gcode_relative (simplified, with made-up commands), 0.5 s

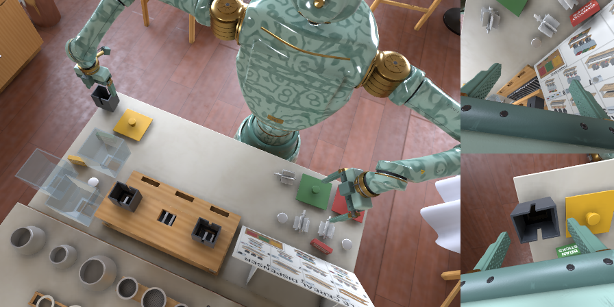R 271 -654 126, -1 1 -100, -7 100 1, 92. L 393 244 255, 19 -37 -91, 89 45 0, 110. Base. Camera 792 16 1153, -42 -10 -90, -38 92 7

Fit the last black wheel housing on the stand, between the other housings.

T1 G91 G1 X-1.4 Y-0.9 Z-19.9 A0.0 B0.0 C-0.2 S92.5
